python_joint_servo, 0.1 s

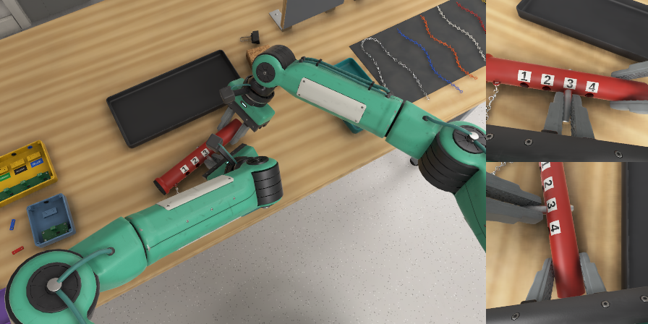R joints 81 7 -83 46 108 -73 99, 755 41 20, -8 52 -85, 92 37 13, 34. L joints 98 20 -115 98 -130 79 111, 693 100 31, 64 27 -72, 37 -93 -2, 11. Torso joints 573. Camera 328 166 852, 38 -14 -91, -35 -94 0
right.servo_j([1.409, 0.126, -1.456, 0.798, 1.888, -1.268, 1.733])
right.gripper.move(0.034)
left.servo_j([1.708, 0.347, -2.011, 1.711, -2.274, 1.380, 1.932])
left.gripper.move(0.011)
torso.move(0.573)

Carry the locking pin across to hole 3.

right.servo_j([1.408, 0.127, -1.454, 0.798, 1.890, -1.268, 1.732])
right.gripper.move(0.000)
left.servo_j([1.707, 0.348, -2.010, 1.705, -2.275, 1.376, 1.926])
left.gripper.move(0.000)
